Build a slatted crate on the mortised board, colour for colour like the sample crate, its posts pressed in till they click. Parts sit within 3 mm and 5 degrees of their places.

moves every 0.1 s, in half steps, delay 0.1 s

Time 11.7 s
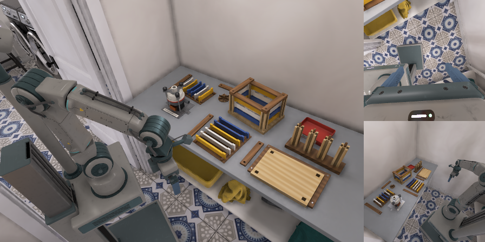C543 R465674362500600500547500411110e384588386

hold
B500500495
B500500482
B500500464
R500500497 B500500447
B500500436
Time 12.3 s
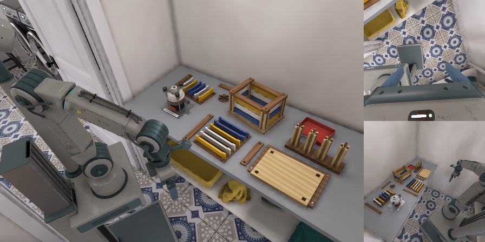C543 R463674357500600500541500409110e384588386

B500500430
B500500430
B500500436
B500500446
B500500461
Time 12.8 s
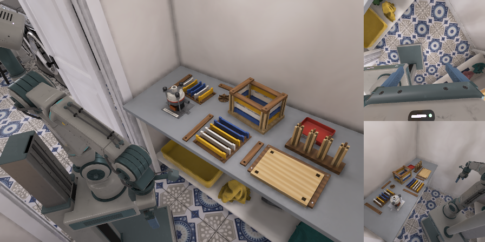C543 R452674336500600500518500402110e383588384

B500500478
B504500492
R501500503 B514500494
B530500486
B544499476
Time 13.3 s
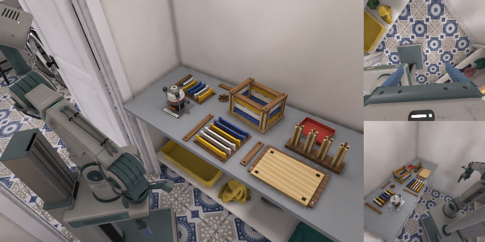C543 R452674332500600500511500401110e385588383

B555498469
B560498467
B560498469
B554499472
B544499476
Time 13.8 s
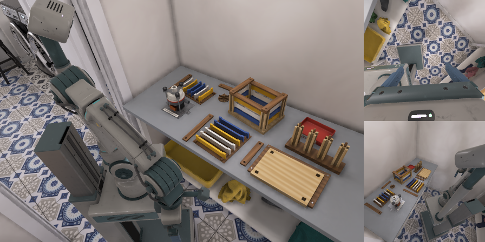C543 R475674326500600500500500400110e411588384

B530499483
B514500492
B504500504
B503500515
B508500527
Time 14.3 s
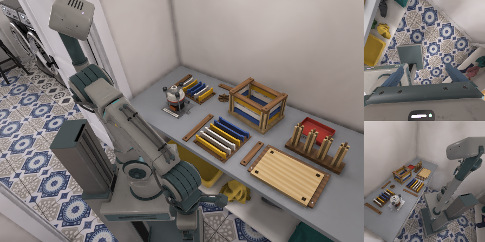C543 R483674323500600500497500400110e425588383

B514500538
B518500548
R501500502 B521501557
B523501566
B525502573
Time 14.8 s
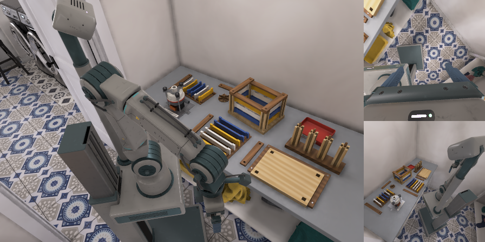C543 R501674335500600500513500401110e433588385

B527502578
B529502582
R502500501 B530502583
B530502584
B529502582
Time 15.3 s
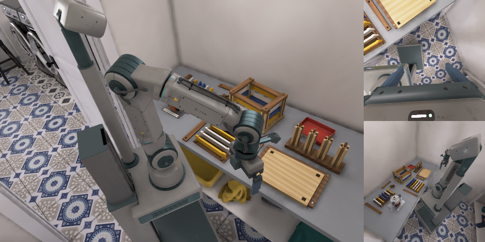C543 R528674362500600500540500408110e448588391

B527502579
B526502574
B524502568
B521502559
B518501549
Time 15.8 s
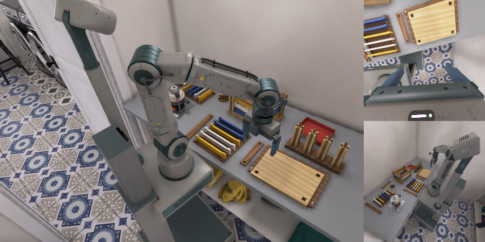C543 R546674394500600500563500422110e462587400

B514501538
R499500498 B510501527
B506501517
R500498496
hold
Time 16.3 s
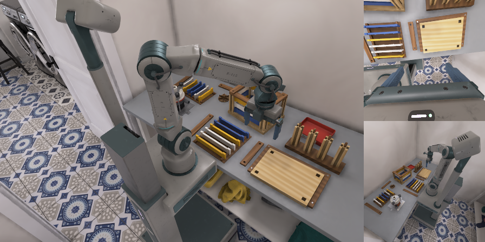C543 R550674408500600500571500430110e467588406

hold
hold
hold
B500500500 E497504
E483522
E463546
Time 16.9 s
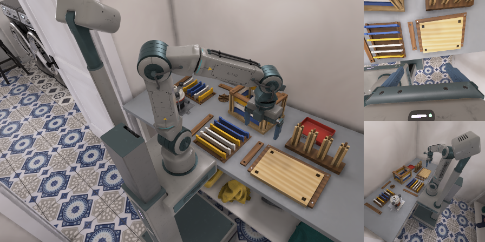C543 R551674408500600500571500430110e467588406

E451561
E456555
hold
hold
hold
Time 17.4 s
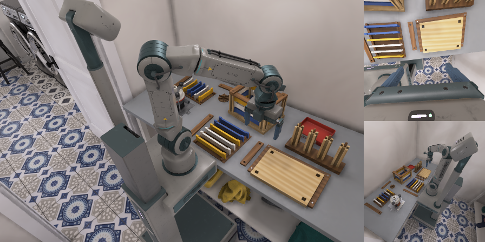C543 R551674408500600500571500430110e467588406

hold
hold
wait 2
R510504504500508500500
R522508512500520500500
R542516524500536500500
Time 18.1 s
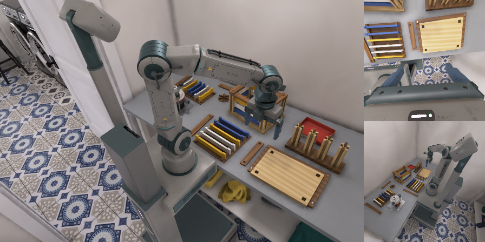C543 R551674408500600500570500428110e468587407

R559522532500550500500
R568526537500560500500
R571528540500562500500
R570528538500564500500
R570528538499564499500
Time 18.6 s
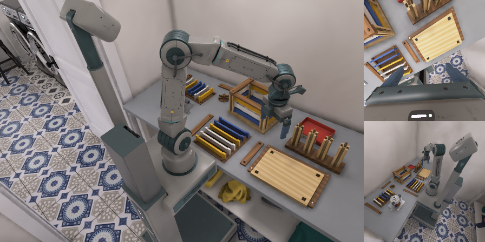C543 R566680416499600500531500405110e484589424

R570528538500562497500
R571528540501562499500
R570526538501564499500
R571528537500564500500
R570528538500562500500
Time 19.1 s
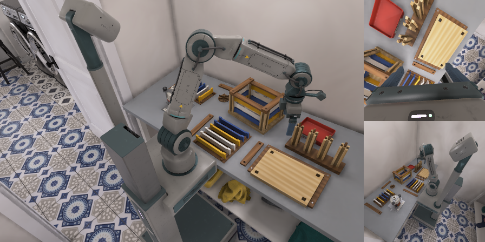C543 R584687426500600500474500403110e503598441

R568528537500560500460e562556554
R559524532500554500460
R549520528500542497462
R538518519500524497500
R527518513
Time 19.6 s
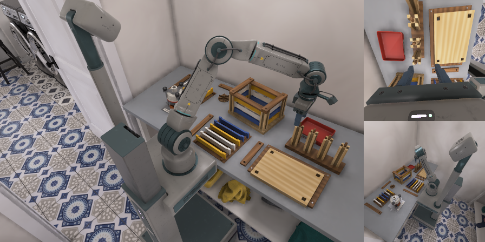C543 R600694435499600500431499428052e518611453

R515512507500502500500
hold
hold
hold
R498510510500498500500
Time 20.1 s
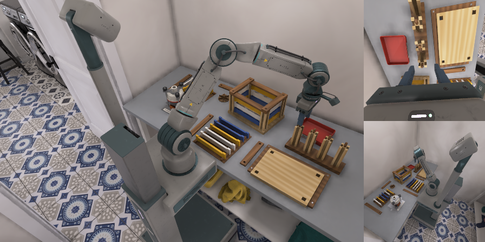C543 R604696437500600500428500431052e522614454

R497522517501496499500
R497536517
R498544510
R501548504
R501550501
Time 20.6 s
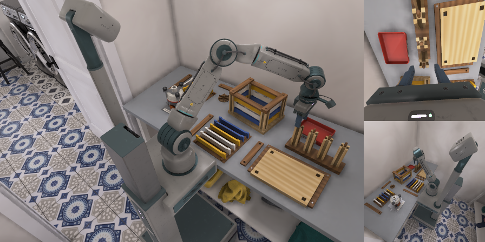C543 R604703440500600500429501430052e522615456

R500550500
R500548500
R500548500
R500548500
R500542500
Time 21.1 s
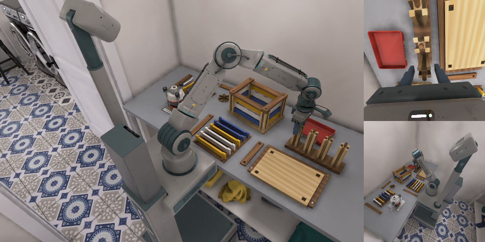C543 R604716440500600500429501430052e526620458

R500534500
R500520500
hold
hold
R499498499500500500460
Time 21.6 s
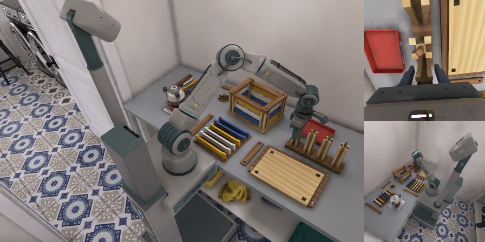C543 R604723440500600500429501430052e529623458

R500500500500500500460
R500500500500500500468
hold
hold
hold
R500484500e496498504
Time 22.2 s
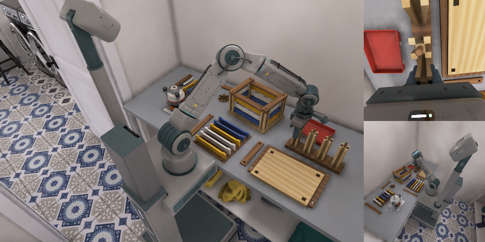C543 R604723440500600500429500430029e528623458

R496468498
R478456485
R457454469
R436466456501498501500
R421482449
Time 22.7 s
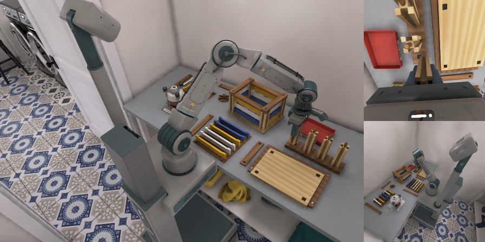C543 R598714436501600501429501430029e523617457

R415494446499498501500
R414496444499498501500
R416498444500496500500e453460471
R416500444
R416500444499498501500
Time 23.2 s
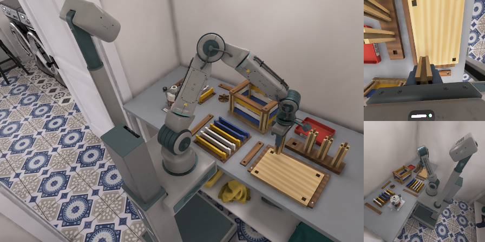C543 R576713421501600501431501428029e510604449

R415500443499498501500
R416502444
R421502449500498500500
R440500460
R461500474
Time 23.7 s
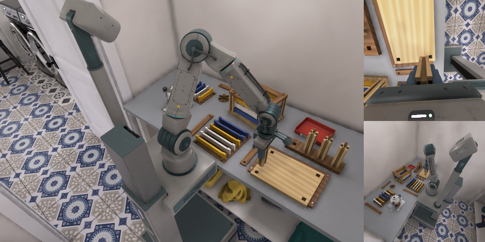C543 R554713407501600501432501427029e498595438

R482500487
R494500497
hold
hold
R501512499
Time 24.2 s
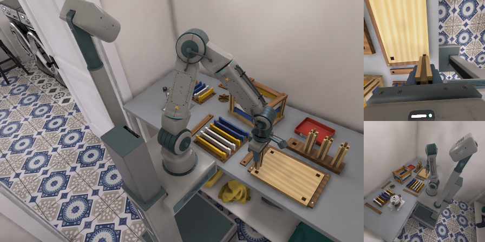C543 R551713405500600500432501427029e495593434

R501524499499500501500
R501532499
R501532501
R500530500
R500530500
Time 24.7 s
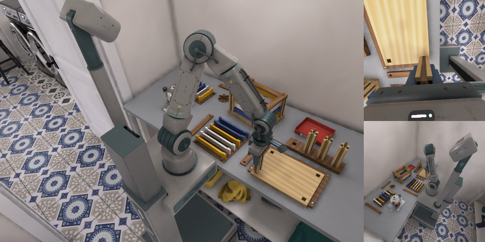C543 R551720405500600500432499427030e501596437

R500528500
R500524500
hold
R500514500
R500514500500500500500
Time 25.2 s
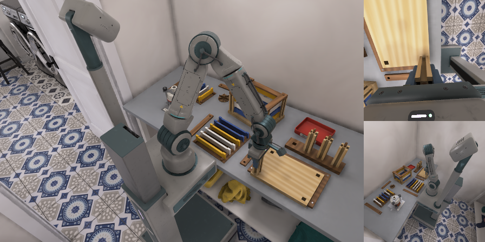C543 R551723405500600500432500427030e505597437

hold
hold
R500504500
R500498500
R500496500
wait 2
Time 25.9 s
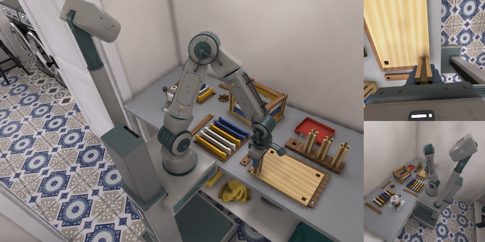C543 R551723405500600500432500427029e504597437

R500500500500500500520
R500498500
R499484501
R500464500e467486501
R500432500e441474493
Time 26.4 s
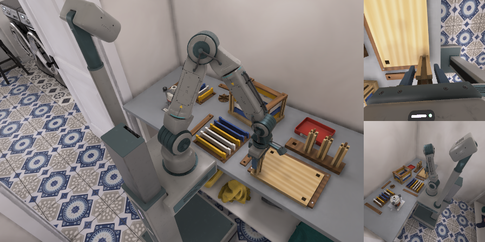C543 R551721405500600500432500427049e503597437

R503406500e420468477
R513400502e426470469
R531408504500500500503e455484479
R565438510499502501500e515506519
R593470516e565528551
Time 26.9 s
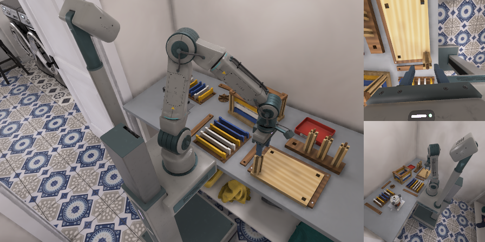C543 R556698405500600500432501426053e488591432

R610492519499502501500e592542559
R613498520500502500500e592548547
R609500518501502499500e590550536
R609500518501502499500
R610500520501502499500
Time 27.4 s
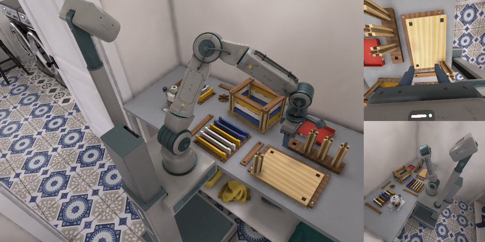C543 R583696410500600500431499428052e508601444

R610500520501504499500
R609500518
R609500518
R607502517500502500500
R601504516
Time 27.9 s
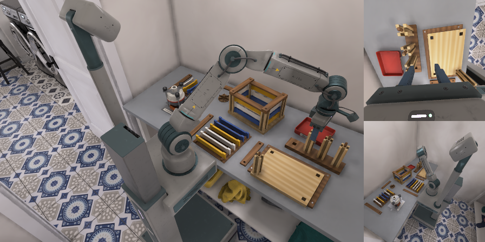C543 R612696415499600500429500429052e530616445

R573514513500502497500
R541520508
R517514503
hold
R501500499500500500500
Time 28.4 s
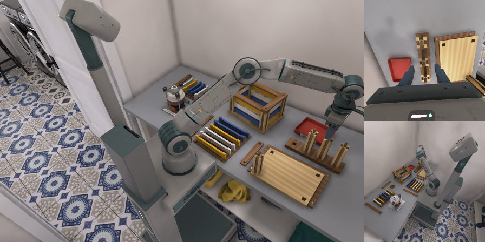C543 R626699418500600500428500430052e542629442

hold
hold
R500512500
R500528503
R500554503500498500500
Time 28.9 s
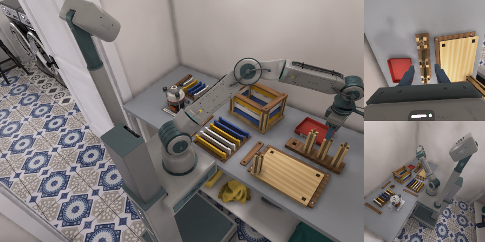C543 R626701418500600500428500430052e542629441

R500574503e514528514
R500582500
R500576500
R500556500
R501536499
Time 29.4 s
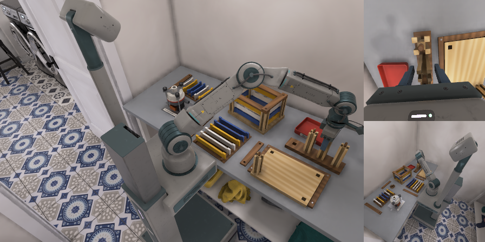C543 R626719418500600500429500430052e545636444

R500516500
hold
R500500500
R500500500500500500460
R500500500500500500460
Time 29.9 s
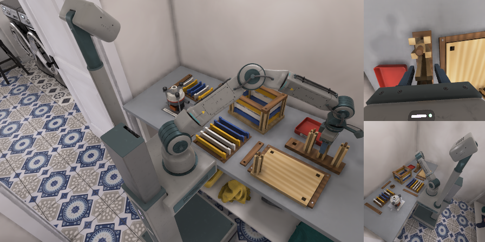C543 R626723418500600500429500430052e546637444

R500498500500500500460
R500498500500500500490
R500500500500500500490
R500500500500500500490
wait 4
R500482500
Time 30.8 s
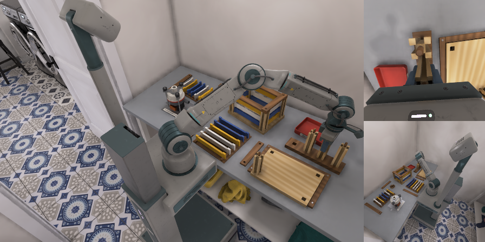C543 R626723418500600500429500430029e546637444

R496462496
R479450473
R459454445500498500500
R442470422
R436486412500498500500e475456477
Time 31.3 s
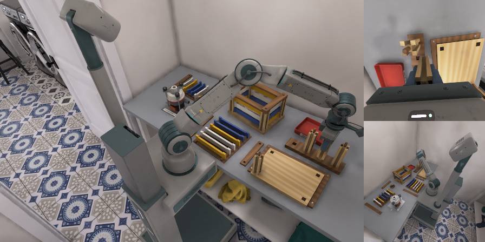C543 R620713411500600500429500429029e543631442

R433496409e479464475
R433496409500498500500
R433498409499496501500
R433500409
R434502411500498500500
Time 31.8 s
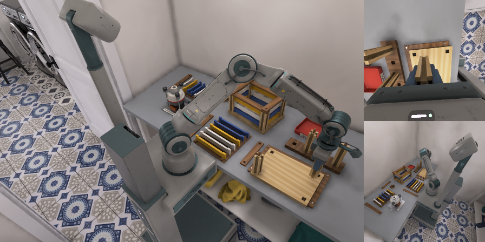C543 R603712387500600500431500428029e537620434

R435502415500498500500
R449502432e494488470
R468500455e498496483
R485500478e500498492
Re500500497
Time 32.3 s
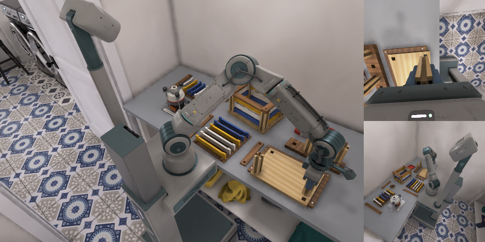C543 R590713370500600500432500427029e534616425

R499500499500498500500
hold
R500498500500500500500
R500500500
R501508501
R501520501
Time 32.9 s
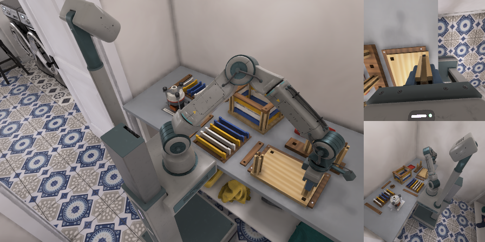C543 R590713369500600500432500426029e534615425

R501526501
R500530503
R499528501
R500526500
R500524500
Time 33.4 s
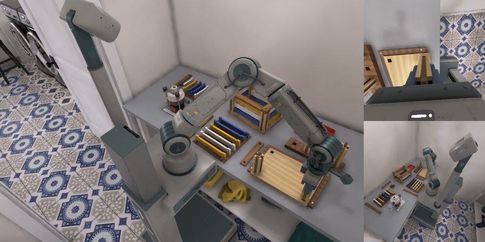C543 R590719369500600500432500426029e537618425

R501526501
R500522500
R500518500
R500518500
hold
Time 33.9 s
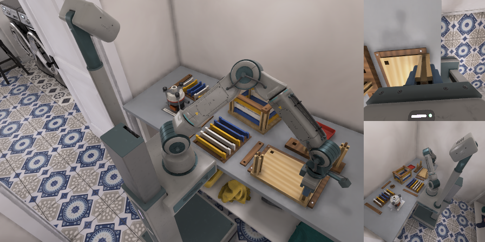C543 R590723369500600500432500427029e539620424

hold
R499506501
R499498501
R499494501
hold
hold
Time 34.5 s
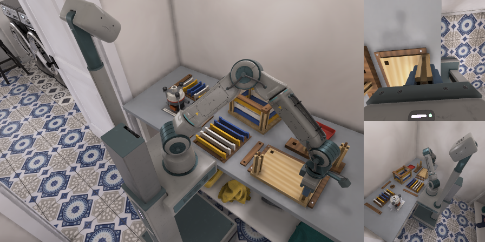C543 R590723369500600500432500427029e538619424

hold
R500500500501500501520
hold
R500486500
R500466500500500500500
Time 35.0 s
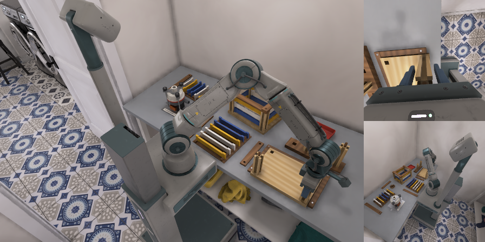C543 R590723369500600500432500427049e538619424

R500434500
R500412503e471470511
R507402507
R518408516
R543434534
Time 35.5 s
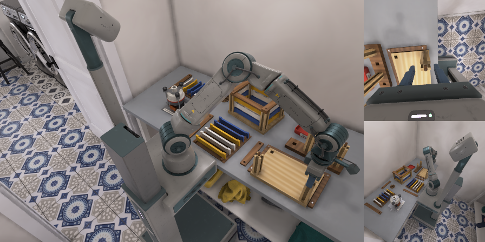C543 R591703370500600500432500426049e532613426

R567464552500502500503
R582490566
R585498568500502500500
R582498566500504500500
R583500567e541552514
